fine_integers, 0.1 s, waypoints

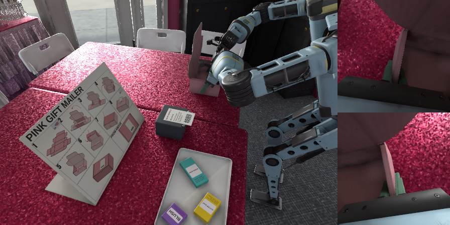R 544 -105 20, 42 3 -91, 12 -99 2, 10. L 514 119 23, 42 6 -91, 12 -99 -1, 9. Base. Camera 299 1027 669, 31 -69 -66, -91 -41 -1
54432,-10478,2011,-30541,-1886,-6753,954,51449,11853,2329,-30313,-1734,-6708,934,0,0,0

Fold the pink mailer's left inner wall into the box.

54573,-10809,947,-30760,-1938,-7051,768,51243,12405,-434,-29916,-1698,-6441,763,-15,20,1
